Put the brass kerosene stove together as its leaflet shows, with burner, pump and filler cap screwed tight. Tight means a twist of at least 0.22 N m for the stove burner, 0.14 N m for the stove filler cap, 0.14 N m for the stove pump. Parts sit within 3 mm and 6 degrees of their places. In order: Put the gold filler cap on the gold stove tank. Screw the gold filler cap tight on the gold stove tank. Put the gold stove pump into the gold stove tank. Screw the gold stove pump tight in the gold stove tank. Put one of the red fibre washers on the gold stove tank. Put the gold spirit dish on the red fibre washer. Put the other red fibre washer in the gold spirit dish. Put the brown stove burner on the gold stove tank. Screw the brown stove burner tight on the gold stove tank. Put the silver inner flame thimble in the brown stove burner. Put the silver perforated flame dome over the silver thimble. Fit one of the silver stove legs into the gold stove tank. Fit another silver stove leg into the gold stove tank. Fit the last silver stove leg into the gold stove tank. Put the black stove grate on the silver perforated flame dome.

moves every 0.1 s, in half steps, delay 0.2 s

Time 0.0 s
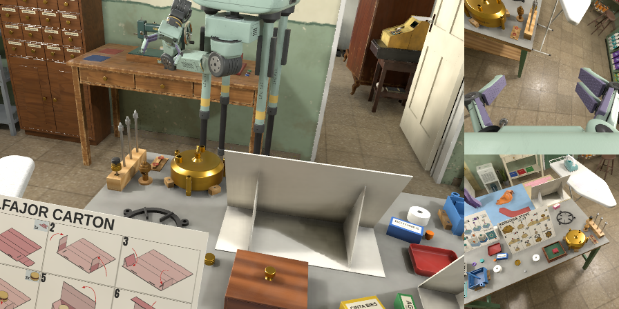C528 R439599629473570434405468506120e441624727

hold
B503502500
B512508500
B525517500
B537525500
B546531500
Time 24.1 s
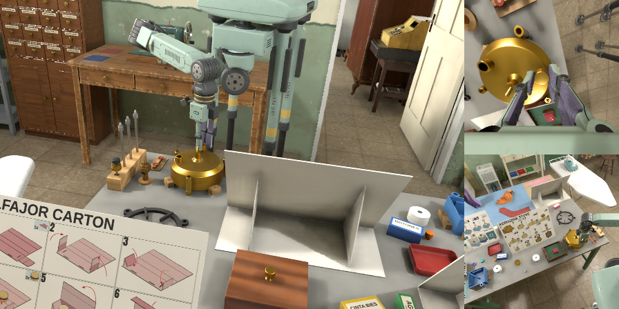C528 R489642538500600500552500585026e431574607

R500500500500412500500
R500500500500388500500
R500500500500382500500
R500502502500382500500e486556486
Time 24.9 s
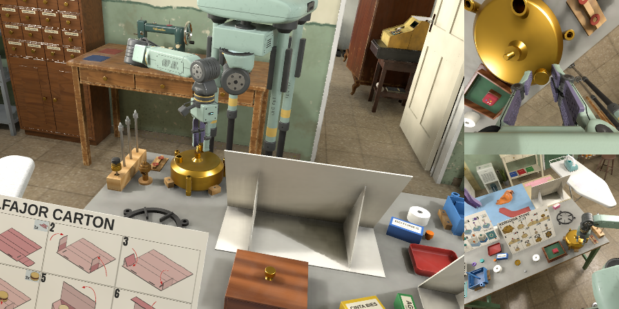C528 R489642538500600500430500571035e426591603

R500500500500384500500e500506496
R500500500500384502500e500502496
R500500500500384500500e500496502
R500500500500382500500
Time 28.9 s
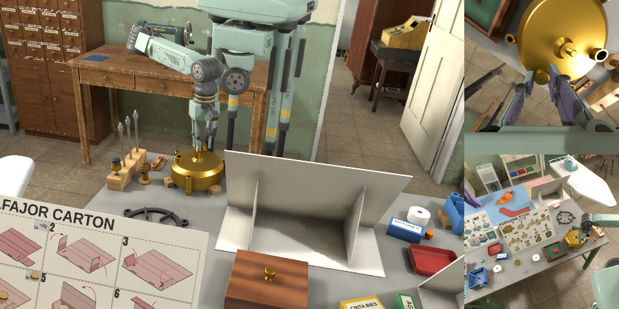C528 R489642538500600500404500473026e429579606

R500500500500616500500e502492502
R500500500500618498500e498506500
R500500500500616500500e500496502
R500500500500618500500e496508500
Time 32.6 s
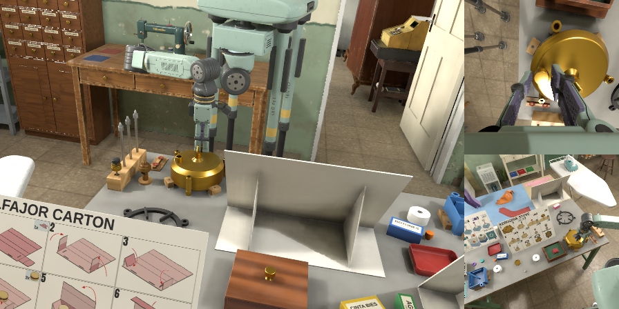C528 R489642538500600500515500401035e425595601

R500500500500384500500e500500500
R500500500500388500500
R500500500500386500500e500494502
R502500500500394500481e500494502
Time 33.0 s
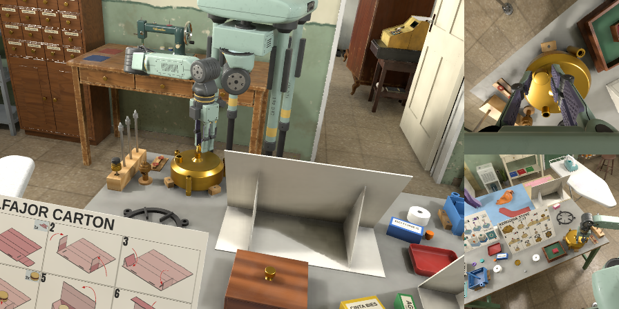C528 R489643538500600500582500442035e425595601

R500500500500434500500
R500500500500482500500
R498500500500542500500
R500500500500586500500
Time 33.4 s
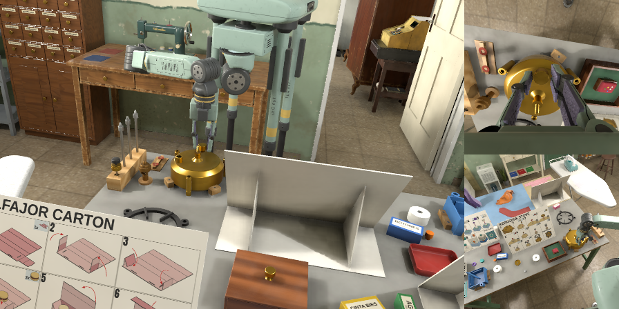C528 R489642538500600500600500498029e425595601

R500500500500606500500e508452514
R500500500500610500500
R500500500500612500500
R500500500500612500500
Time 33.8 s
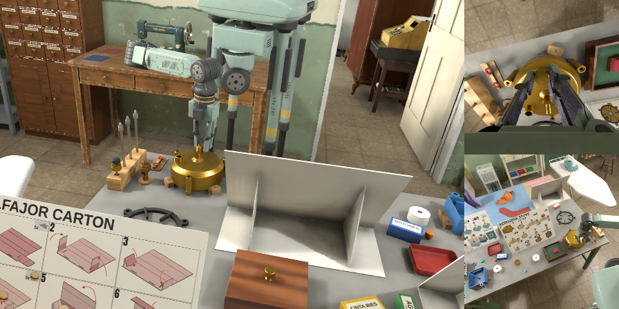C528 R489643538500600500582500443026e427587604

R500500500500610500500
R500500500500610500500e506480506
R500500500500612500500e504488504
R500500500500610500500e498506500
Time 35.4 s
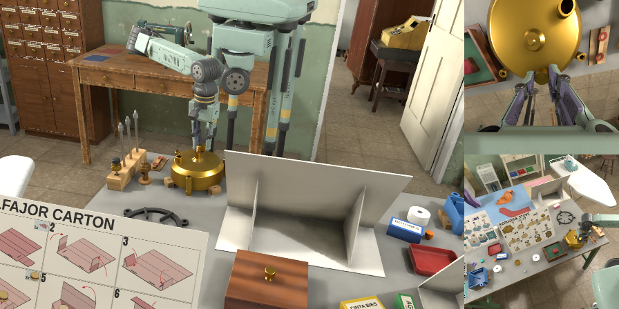C528 R489643538500600500418500557026e429578606

R500500500500612500500e498504500
R500500500500604500500
R500500500500568500500
R500500500500528500500
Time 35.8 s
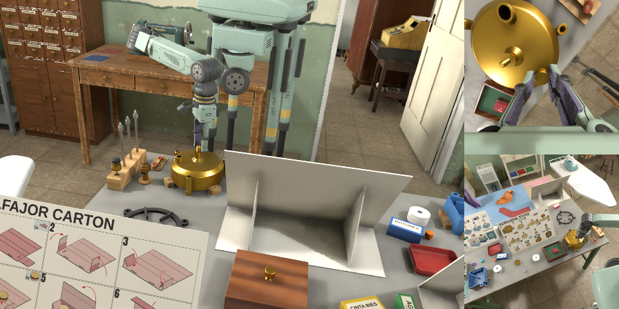C528 R489643538500600500482500598026e429578606

R500500500
hold
R500500500500508500500e498504500
R500500500500546500500e504488504
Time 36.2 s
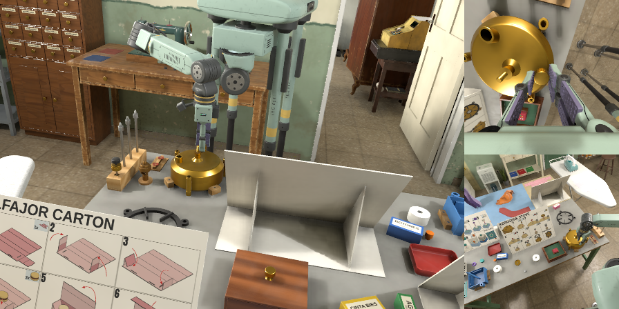C528 R489643538500600500502500600026e430576607

R500500500500580500500e500498500
R502500500500566498500e496510498
hold
hold
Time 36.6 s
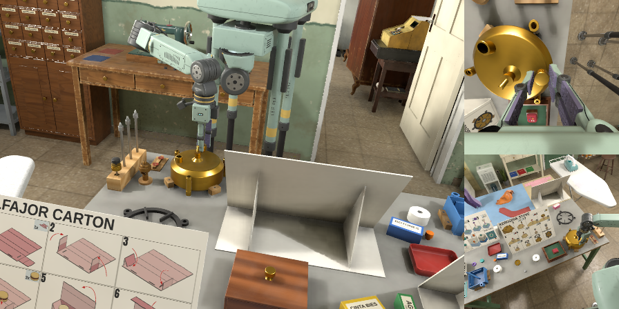C528 R489643538500600500539500592026e430576607

R500500500500502500500
hold
hold
R500500500500502500510
R500500500500496500509
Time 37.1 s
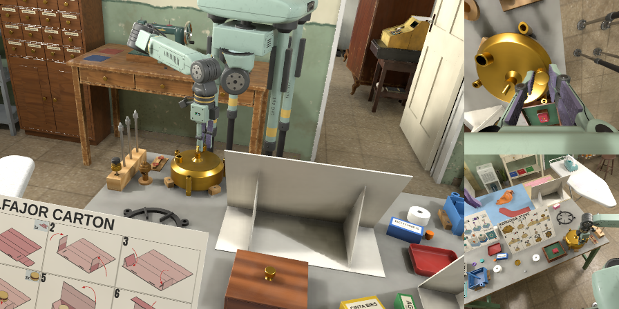C528 R489643538500600500541500591026e430577607

R500500500500458500500
R500500500500414500500
R500500500500388500500e486552486
R500500500500390500482
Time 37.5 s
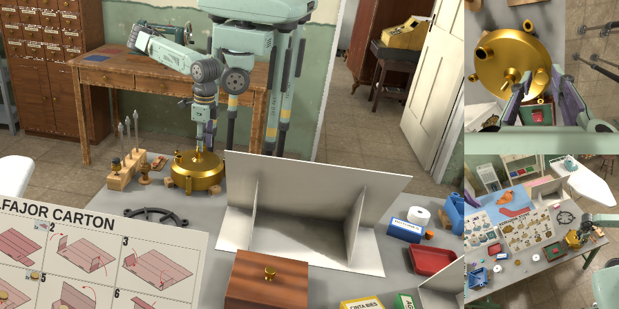C528 R489643538500600500514500599035e428580606

R500500500500430500500
R500500500500484502500
R500500500500544502500
R500500500500588500500e508464510
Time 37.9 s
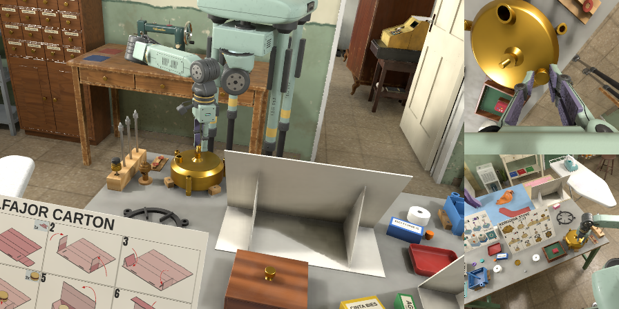C528 R489643538500600500465500594027e427586604

R500500500500610500500
R500500500500608500500
R502500500500572500500
hold
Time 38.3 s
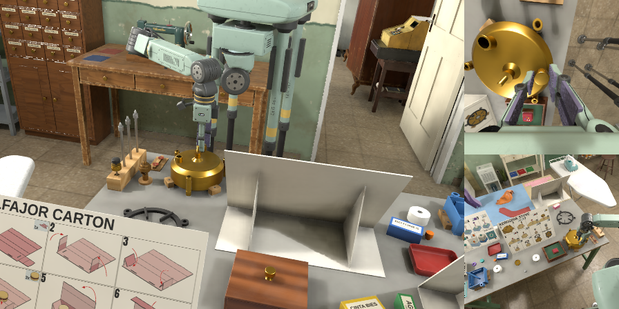C528 R489643538500600500531500595027e429578606

R500500500
R500500500500502498500
hold
hold
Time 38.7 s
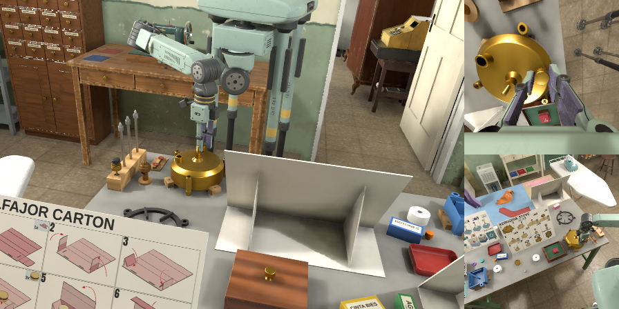C528 R489643538500600500543500590026e430576607

R500500500500502500500
R500500500500506500500
R500500500500516500500
R500500500500524500500e502494502
R500500500500520500500
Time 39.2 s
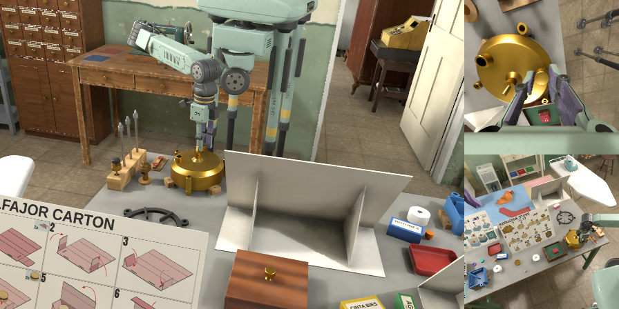C528 R489643538500600500545500589026e430575607

hold
hold
R500500500500502500511
hold
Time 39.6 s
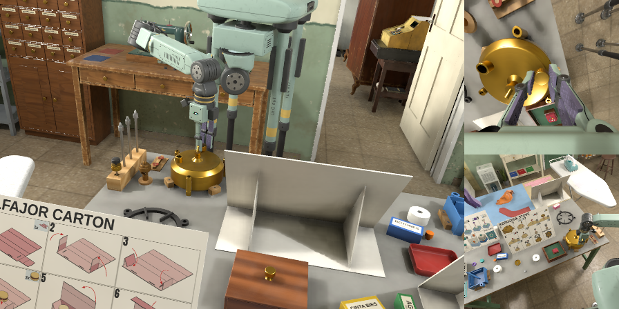C528 R489643538500600500554500584026e430575607

R500500500500500500500
hold
R500498500
R500486500
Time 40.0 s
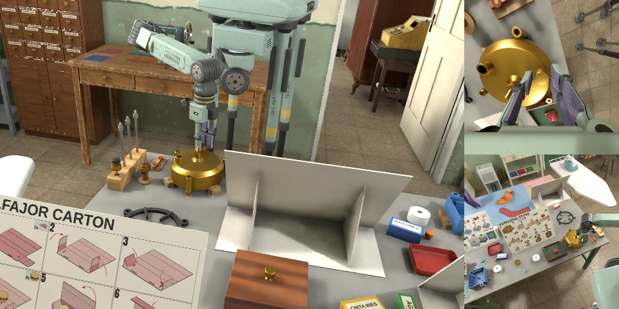C528 R489643538500600500554500584037e430575607

R500470500500500500503
R498444498500498500500
R492426492500490500500
R470436468500464500500e498508488
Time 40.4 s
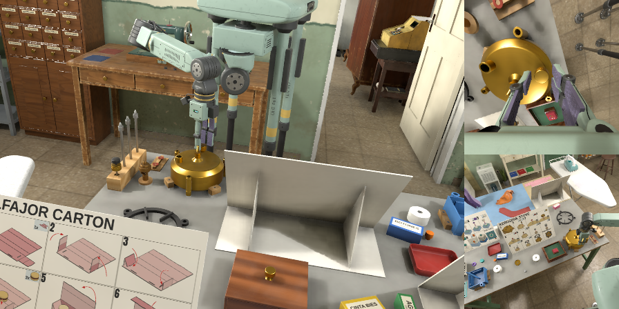C528 R489639538500600500554500584040e431572608

R444458442500436500500e488536468
R430484428502420500500
R426496427500414500500
R428500426500412502500
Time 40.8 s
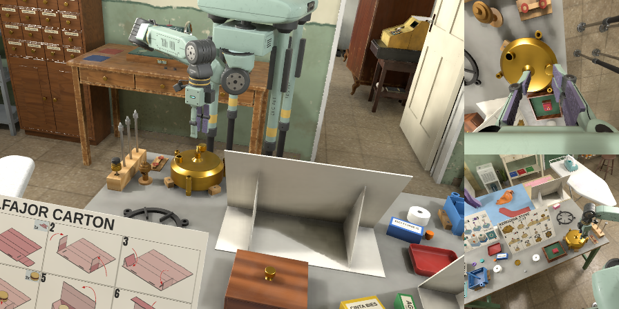C528 R481627530500600500527500596040e430577604

R428502426500414502500
R426502427500414502500e504516458
R424502429498414502500e508504464
R416504437498412502500e506510468
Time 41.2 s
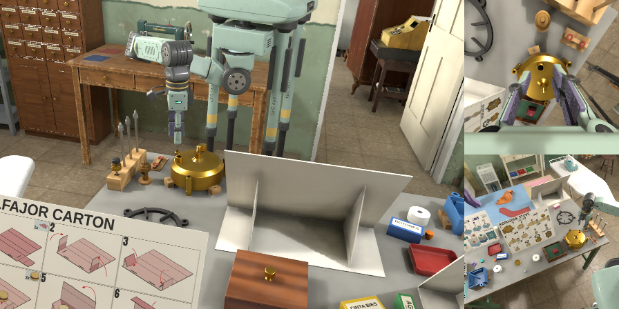C528 R467627515501600501467499594040e429584594

R410510449498414502500e504508478
R400518469498420502500e500502498
R396520487498426502500e494510512
R402522507498440502500e490518518
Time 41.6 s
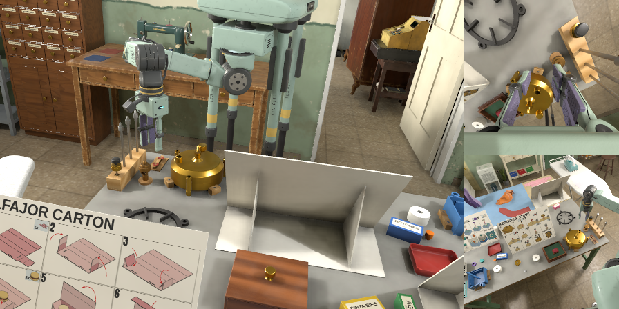C528 R449628503501600501419500559040e430585590

R412524519498452500500
R432518520500466502500
R456510514500478502500
R480506506500488502500
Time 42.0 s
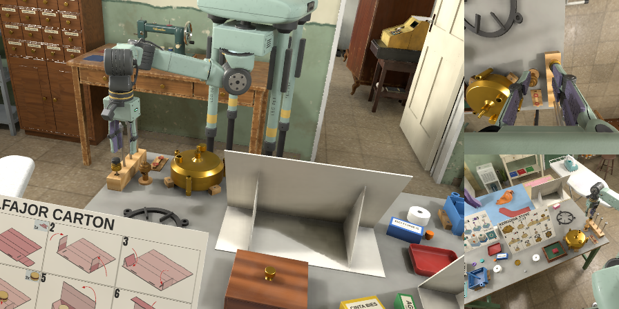C528 R430632505501600500403501522040e428589594

hold
hold
hold
R500510500
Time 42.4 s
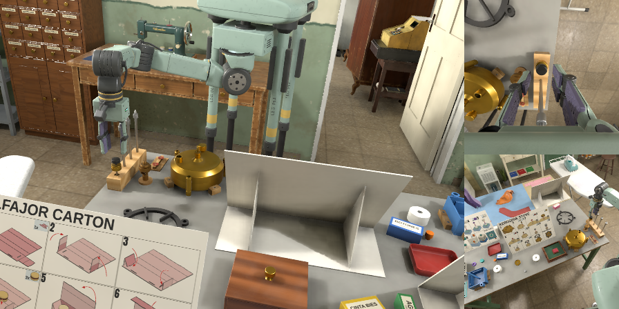C528 R426633506500600500401500515040e428589595

R500522498
R500534498
R500538500
R500532502
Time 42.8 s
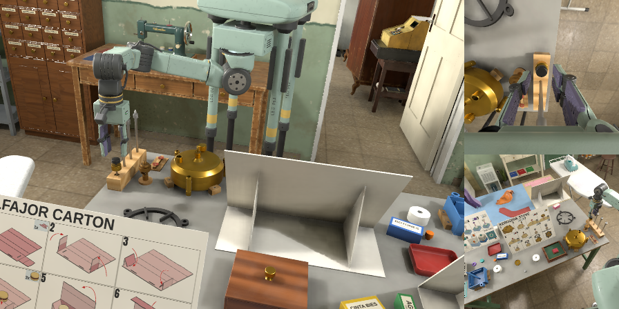C528 R426637506500600500401500515040e427591595

R500520500
hold
hold
R500500500
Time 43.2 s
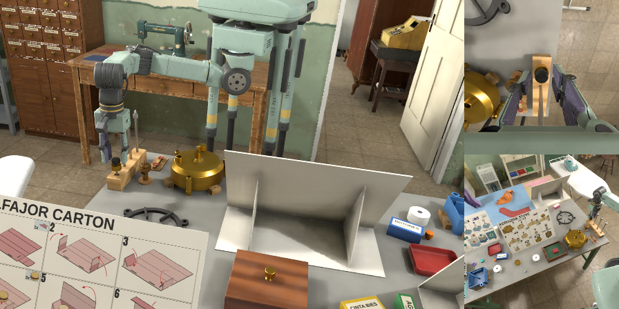C528 R426642506500600500401500515040e427593595

R500500500500500500473
hold
hold
hold
hold
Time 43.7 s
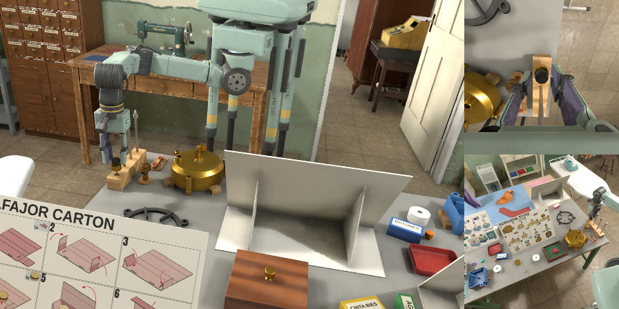C528 R426642506500600500401500515027e427593595

hold
hold
hold
hold
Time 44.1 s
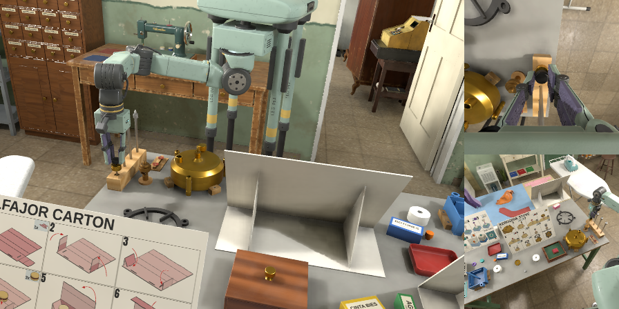C528 R426642506500600500401500515023e427593595

hold
R500486500
R500468500
R500448500
R504438502500494500500
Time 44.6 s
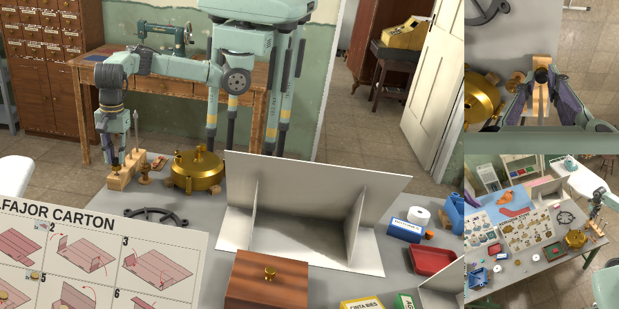C528 R426640506500600500401500515023e427592595

R526438508500468500500
R552440514500440500500e510454512
R566448518500422500500e508458514
R570452520500414500500
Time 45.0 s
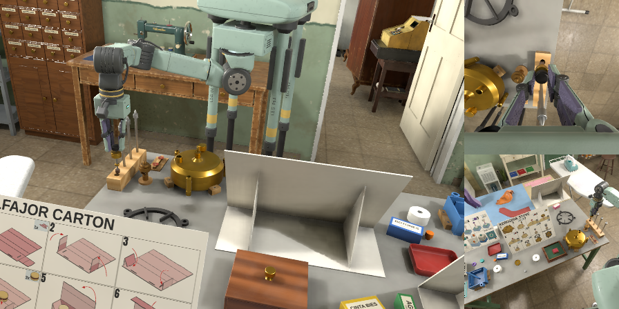C528 R430628507500600500400500501023e429585596

R570462520502410498500
R568470518502412498500
R566476518502412498500e508476504
R568480518500410500500e506480506
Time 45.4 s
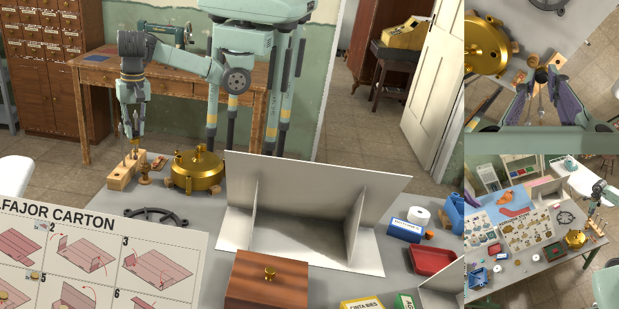C528 R444619511499600500418499443023e429581597

R568484520500412500500e502496498
R572492520500414498500e498512490
R570500520502418498500e502498492
R568506518502424500500e504490496
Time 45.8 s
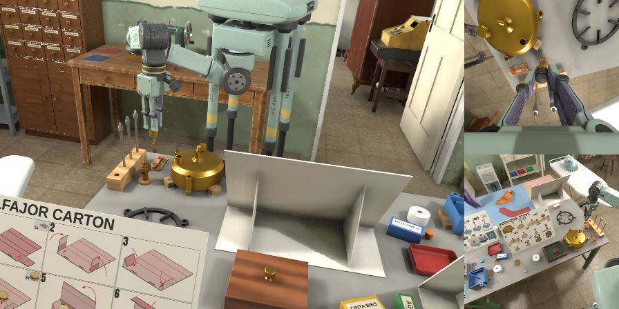C528 R458615515499600499467499406023e430580597

R554508514500442500500e504492496
R538508510500462498500
R518504506500482498500
R506502502
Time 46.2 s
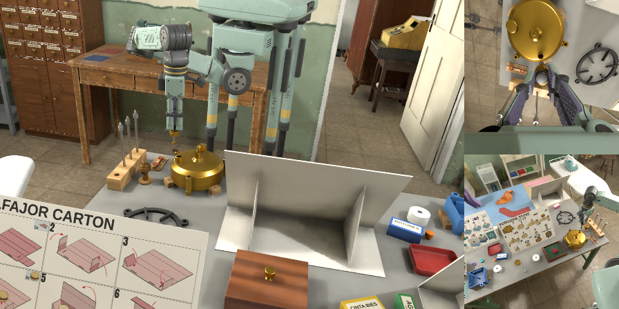C528 R471616518499600500515500401023e431578596

hold
hold
R500510500
R500520500
R500524502
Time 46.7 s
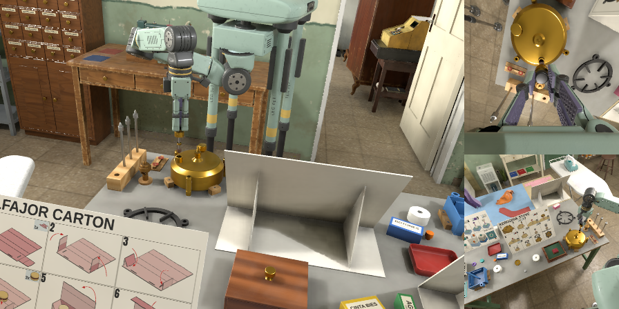C528 R472617519500600500520500402023e430579596

R500520500
R500524500
R500532500
R500538500
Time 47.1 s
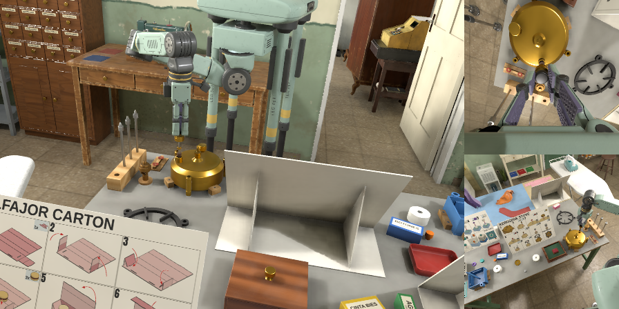C528 R472621519500600500520500402023e430582596

R500538500
R500540500
R500538500
R500530500
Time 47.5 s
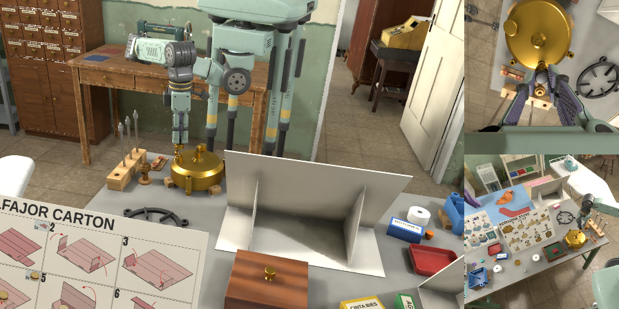C528 R472629519500600500519500402023e428585596

R500520500500496500500
R500512500500474500500
R500506498500450500500
R500502498500438500500e500498500
